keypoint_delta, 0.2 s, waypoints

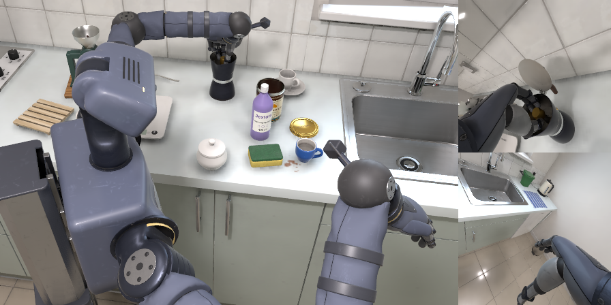R 290 639 470, 0 100 0, 93 0 37, 96, tips 15 -12 123, 21 106 124, 4 106 125, -13 107 122, -28 104 102. L 8 804 1317, -4 99 9, 44 10 -89, 19, tips 15 -29 124, 24 -63 125, 7 -62 125, -10 -43 56, -22 -42 51. Base. Camera 948, 2 68 73, 100 -3 0

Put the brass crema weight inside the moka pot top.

R500500500 L500500500502500496498499504t500502500i500496500m500496500r500500500l500500500 B500500500
